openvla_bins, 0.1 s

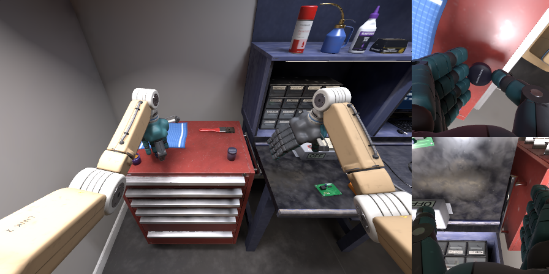R 389 48 714, 1 62 79, -100 0 0, 156, tips 0 -96 181, 43 93 184, 14 93 184, -14 93 184, -43 93 184. L -215 67 752, -1 77 64, 49 56 -67, 38, tips 0 33 180, 43 -31 184, 14 -31 184, -14 -31 184, -43 -31 184. Camera 594, 0 -79 -61

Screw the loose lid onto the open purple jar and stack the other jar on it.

128 128 128 128 128 128 255 128 128 128 128 128 128 128 128 128 128 128 128 128 128 128 123 125 126 129 107 112 38 128 128 128 128 128 128 128 128 128 128 128 128 128 128 128
